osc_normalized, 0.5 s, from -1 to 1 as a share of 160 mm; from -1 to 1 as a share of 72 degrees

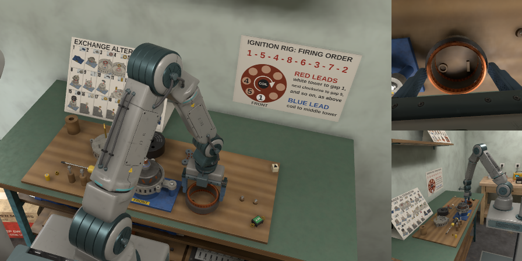R 419 -161 63, -1 0 -100, 0 -100 0, 110. Base. Camera -416 -314 1087, 73 17 -67, 26 -96 4

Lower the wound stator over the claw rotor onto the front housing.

[-0.002, 0.000, 0.002, 0.000, -0.007, 0.000, -0.55, 0.000, 0.000, 0.000]
